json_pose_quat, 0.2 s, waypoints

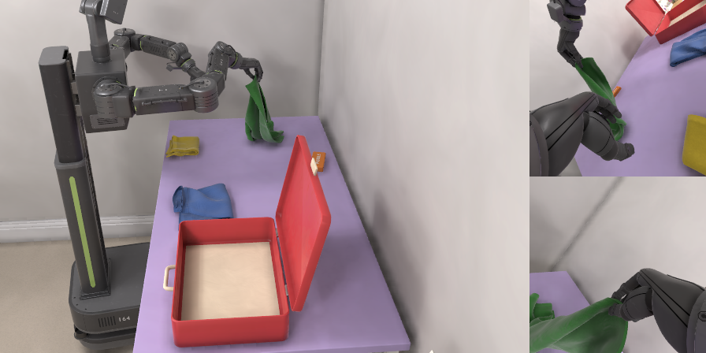R 626 50 332, 37 9 -93, 90 20 38, 0, tips 11 34 105, 19 44 106, 2 41 107, -11 38 102, -23 40 92. L 426 211 222, 12 -13 -98, -69 70 -18, 44, tips 12 -11 104, 18 -68 105, 3 -67 106, -11 -68 102, -23 -70 92. Base. Camera 166 -1968 1097, 21 84 -51, 97 -24 0
{"right": {"position": [0.626, 0.050, 0.332], "rotation": [0.120, 0.613, 0.766, 0.152], "gripper": 0.000, "thumb": [0.011, 0.034, 0.105], "index": [0.019, 0.044, 0.106], "middle": [0.002, 0.041, 0.107], "ring": [-0.011, 0.038, 0.102], "little": [-0.023, 0.040, 0.092]}, "left": {"position": [0.426, 0.211, 0.222], "rotation": [0.033, -0.378, 0.922, -0.082], "gripper": 0.044, "thumb": [0.012, -0.011, 0.104], "index": [0.018, -0.068, 0.105], "middle": [0.003, -0.067, 0.106], "ring": [-0.011, -0.068, 0.102], "little": [-0.023, -0.070, 0.092]}, "base": [0.000, 0.000, 0.000]}

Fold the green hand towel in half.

{"right": {"position": [0.618, 0.041, 0.368], "rotation": [0.123, 0.599, 0.775, 0.160], "thumb": [0.017, 0.068, 0.086], "index": [0.016, 0.026, 0.097], "middle": [0.005, 0.029, 0.100], "little": [-0.023, 0.040, 0.091]}, "left": {"thumb": [0.012, -0.012, 0.104], "ring": [-0.010, -0.068, 0.102]}}
